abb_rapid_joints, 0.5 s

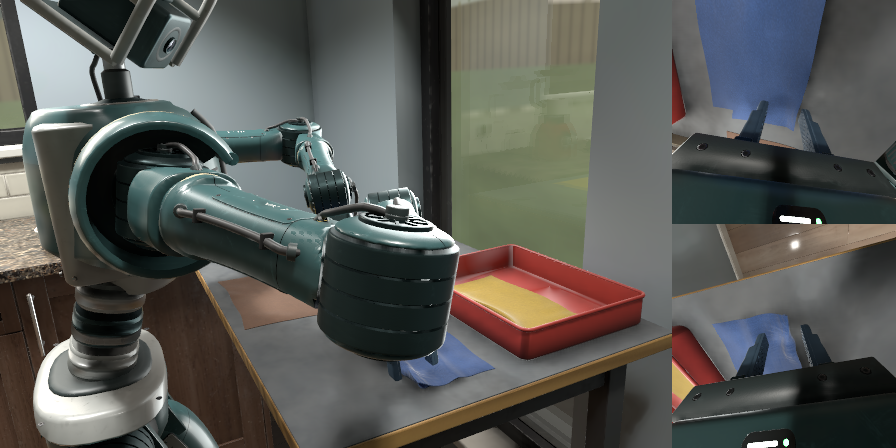R joints 80 72 -92 136 -107 82 -26, 333 -257 30, 12 0 -99, -99 -2 -12, 47. L joints 88 2 -99 107 79 -84 18, 325 -72 29, 13 0 -99, -99 -2 -13, 44. Torso joints 421. Base. Camera 10 -812 406, 36 89 -27, 92 -39 -6
T_ROB_R: MoveAbsJ [79.7,72.0,-91.7,136.0,-106.6,81.7,-25.6], vmax, fine, tool0;
T_ROB_R: g_MoveTo 46.6;
T_ROB_L: MoveAbsJ [88.1,1.7,-98.7,107.0,78.7,-84.4,17.6], vmax, fine, tool0;
T_ROB_L: g_MoveTo 44.0;
Set_torso [421.1];
Set_base [0.0,0.0,0.0];

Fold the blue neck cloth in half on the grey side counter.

T_ROB_R: MoveAbsJ [79.9,71.9,-91.5,136.2,-106.1,82.3,-25.5], vmax, fine, tool0;
T_ROB_R: g_MoveTo 52.3;
T_ROB_L: MoveAbsJ [88.0,1.7,-98.6,107.3,78.9,-84.5,17.9], vmax, fine, tool0;
T_ROB_L: g_MoveTo 58.3;
